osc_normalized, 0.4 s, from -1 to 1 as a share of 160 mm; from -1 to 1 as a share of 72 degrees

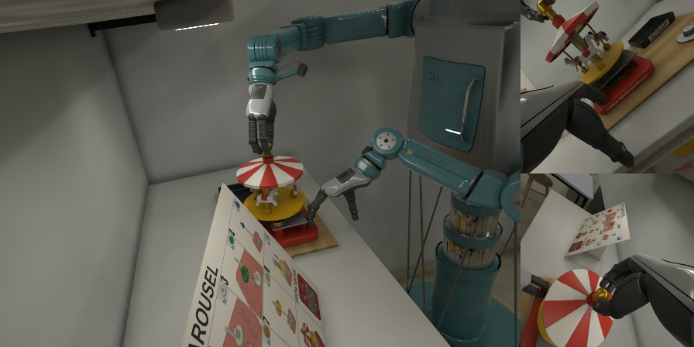R 564 -30 1041, 0 -1 -100, 55 84 -1, 26, tips 16 26 125, 24 67 125, 6 67 125. L 430 23 837, 15 0 -99, -99 0 -15, 96, tips 15 12 123, 23 -106 124, 6 -106 125. Base. Camera 700 712 1338, -14 -89 -44, -97 21 -13

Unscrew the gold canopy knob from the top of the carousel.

[0.000, 0.001, -0.001, 0.002, -0.003, -0.542, 0.33, -0.004, -0.008, -0.003, 0.000, 0.006, 0.000, 0.000, 0.006, 0.000, 0.000, 0.000, 0.000, 0.000, 0.000, 0.000, -1.00, 0.000, 0.000, 0.000, 0.000, 0.000, 0.000, 0.000, 0.000, 0.000, 0.000, 0.000, 0.000]
